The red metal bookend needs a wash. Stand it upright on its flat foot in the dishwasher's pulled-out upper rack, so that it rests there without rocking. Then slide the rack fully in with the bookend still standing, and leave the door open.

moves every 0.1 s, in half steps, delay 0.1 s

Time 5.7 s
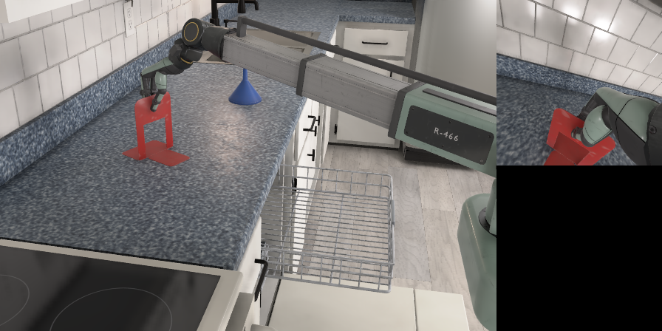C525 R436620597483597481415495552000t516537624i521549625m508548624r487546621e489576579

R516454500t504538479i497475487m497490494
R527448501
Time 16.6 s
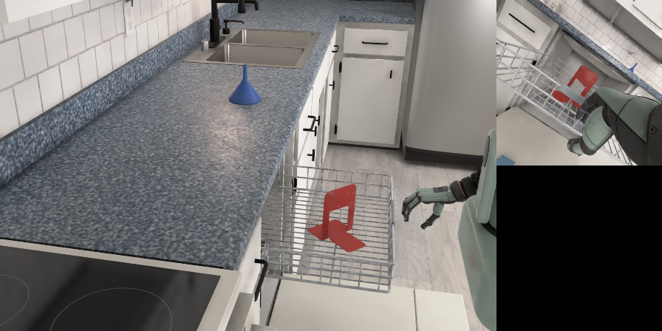C525 R626716614463593508409463520040t515519625i521574626m504574625r488575622e664667587

R474498506
R462498508
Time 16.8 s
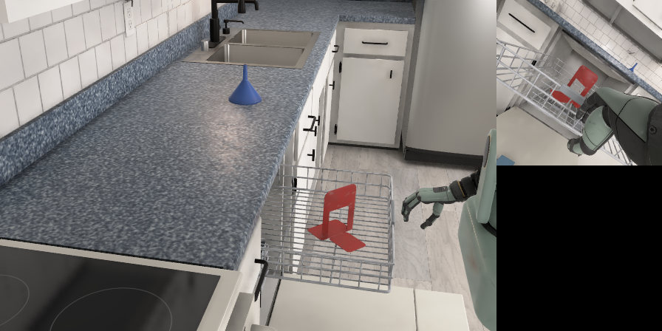C525 R626716614463593508410462520040t515519625i521574626m504574625r488575622e663667587

R458498509
R451498509
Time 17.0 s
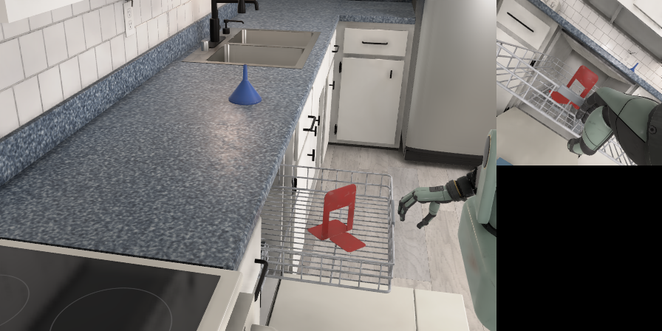C525 R623716615463593508409463520040t515519625i521574626m504574625r488575622e661667588

R441498513
R420500516
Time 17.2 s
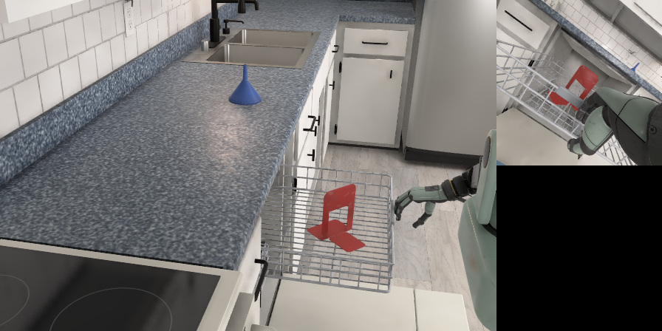C525 R620716616463593508409463520039t515519625i521574626m504572625r488575622e659667588

R398500521
R378500525m500504500
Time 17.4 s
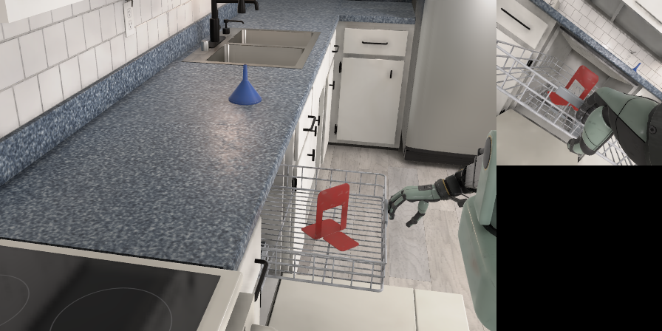C525 R614716617463593508410462520039t515519625i521574626m504572625r488575622e655667589

R365500528
R358500532
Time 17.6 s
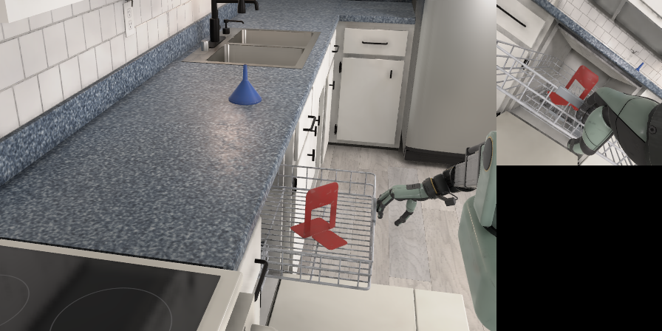C525 R605716619463593508410462520039t515519625i521574626m504572625r488575622e647667591

R355498531m500504501
R353498533m500505501
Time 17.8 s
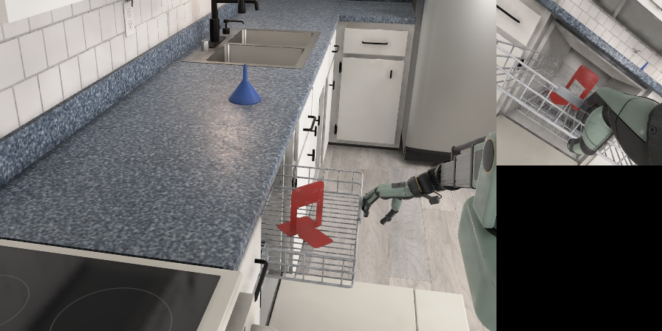C525 R594716621463593508410463520039t515519625i521574626m504573625r488575622e639667593

R352498531
R352498531
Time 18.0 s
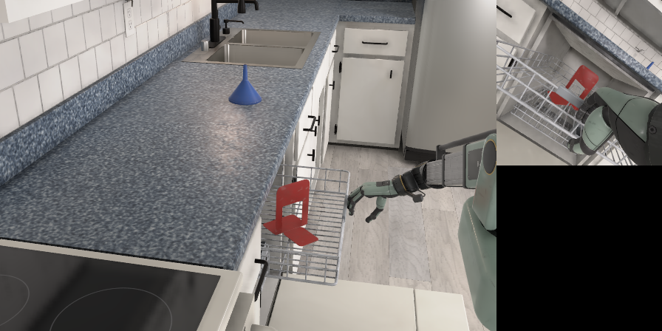C525 R583716624463593508409463520040t515519625i521574626m504573625r488575622e629667595

R354498530m500505501
R355498531
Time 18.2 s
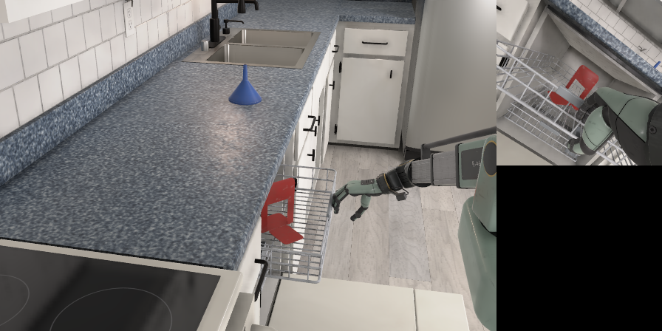C525 R572716626464593508409463520040t515519625i521574626m504573625r488575622e620667598

R355498531
R355498531
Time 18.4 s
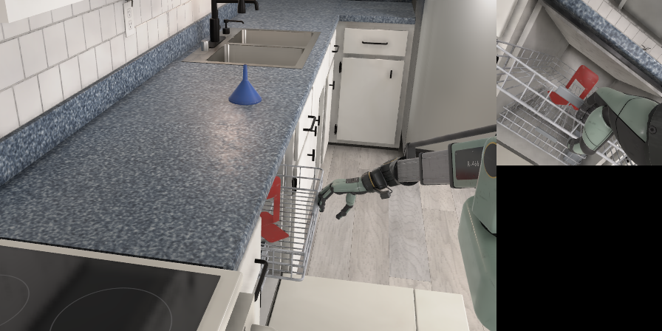C525 R562716629464593508409463520040t515519625i521574626m504573625r488575622e610668600

R355500531m500505501
R359500530m500505500
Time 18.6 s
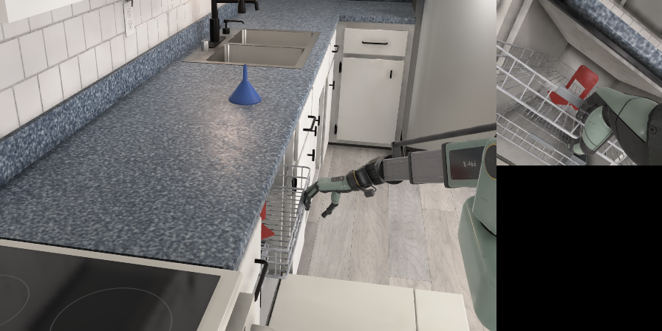C525 R551716631464593508409463520040t515519625i521574626m504574625r488575622e601668603

R368498528
R383498524m499505500
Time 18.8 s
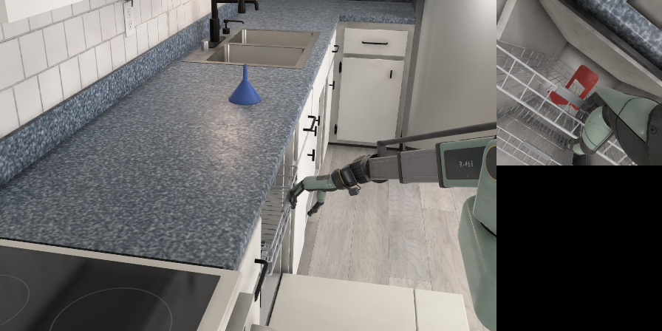C525 R540716634464593508409463520040t515519625i521574626m504574625r488575622e591668605

R398498521
R419498518
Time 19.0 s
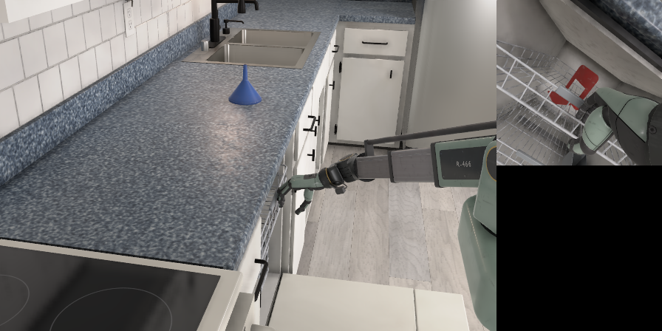C525 R531716636464593508409463520040t515519625i521574626m504575625r488575622e583668608

R436498514
R459498507m500504501
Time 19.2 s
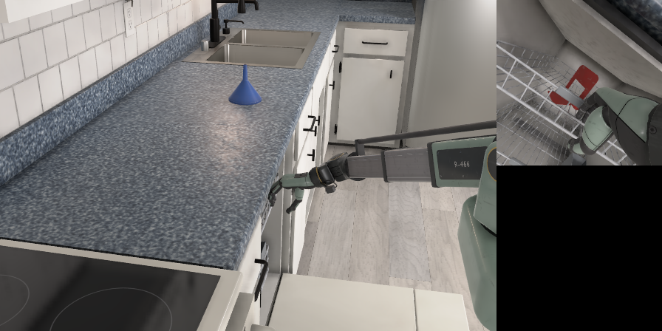C525 R525716637464593508409463520041t515519625i521574626m504575625r488575622e577668609

R477500503
Rm500503501
